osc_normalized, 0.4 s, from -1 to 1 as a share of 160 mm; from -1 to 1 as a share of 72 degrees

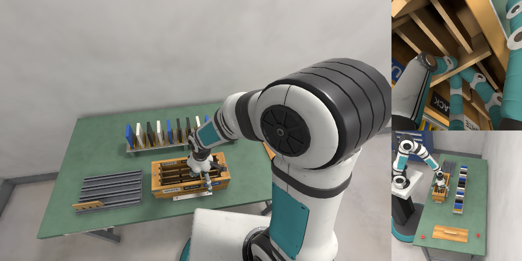R 356 219 96, 2 1 -100, -28 96 0, 8, tips 0 -13 146, 89 -29 145, 8 9 146, -8 9 146, -90 -29 145. Base. Camera 16 197 826, 61 7 -79, 12 -99 0

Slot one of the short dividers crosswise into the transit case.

[0.005, -0.001, 0.013, 0.000, 0.000, 0.000, 0.76, 0.000, -0.012, -0.003, 0.118, -0.037, -0.080, 0.000, 0.000, 0.000, -0.001, 0.008, -0.003, -0.118, -0.043, -0.078, 0.000, 0.000, 0.000]
